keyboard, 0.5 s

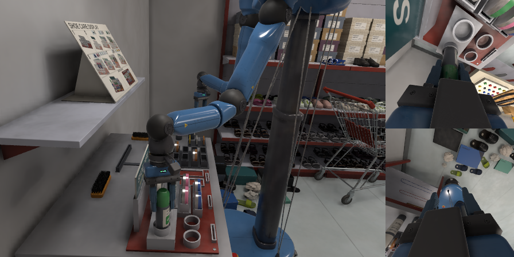R 78 495 1723, -1 100 0, 78 1 62, 59. L -61 463 612, 6 98 -19, 95 0 31, 40. Base. Camera 1421, 2 35 94, 100 -5 0

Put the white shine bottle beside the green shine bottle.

L> r3 z12
